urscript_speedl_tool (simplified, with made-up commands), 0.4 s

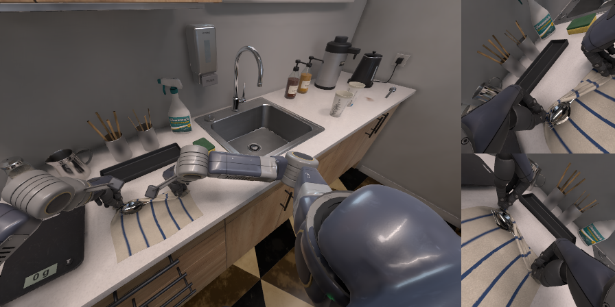R -178 488 352, 0 100 0, -73 0 68, 0, tips 15 42 124, 21 51 126, 3 47 125, -12 47 122, -27 49 109. L -349 464 296, 0 100 0, 25 0 -97, 0, tips 15 -42 125, 23 -48 125, 4 -50 126, -13 -47 122, -27 -48 110. Base. Camera 512, 0 66 75, 100 0 0

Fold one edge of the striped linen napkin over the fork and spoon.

right: speedl(in_tool([0.000, 0.000, 0.000, 0.00, 0.00, 0.00]), a=5)
right: rq_move(255)
right: set_thumb([0.000, 0.000, 0.000])
right: set_index([0.000, 0.000, 0.000])
right: set_middle([0.000, 0.000, 0.000])
right: set_ring([0.000, 0.000, 0.000])
right: set_little([0.000, 0.000, 0.000])
left: speedl(in_tool([0.008, 0.050, 0.021, -0.01, 0.00, -0.17]), a=5)
left: rq_move(255)
left: set_thumb([0.000, 0.000, 0.000])
left: set_index([0.000, -0.002, 0.002])
left: set_middle([0.000, 0.000, 0.000])
left: set_ring([0.000, 0.000, 0.000])
left: set_little([0.000, 0.000, 0.000])
set_base([0.000, 0.000, 0.000])
